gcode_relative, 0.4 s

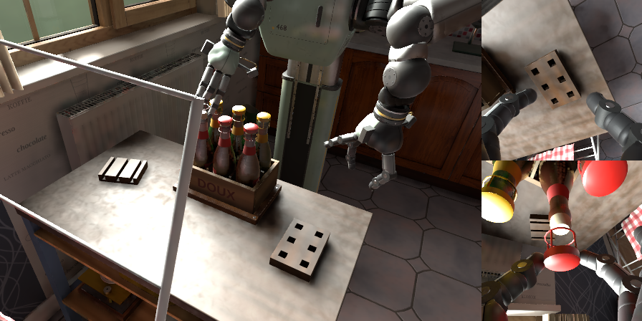R 502 -107 310, 28 -37 -89, 83 56 3, 32, tips 0 -25 145, 23 78 145, 0 24 146, -23 89 140. L 537 336 252, -6 -9 -99, 55 83 -11, 51, tips 0 35 145, 23 -101 131, 0 -33 147, -23 -103 129. Base. Camera 1216 378 702, -73 -37 -57, -48 87 5

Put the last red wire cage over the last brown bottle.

T1 G91 G1 X2.0 Y-0.8 Z-1.2 A0.0 B0.0 C0.0 S16.8
T2 G91 G1 X-0.5 Y0.2 Z0.2 A0.0 B0.0 C0.0 S51.2
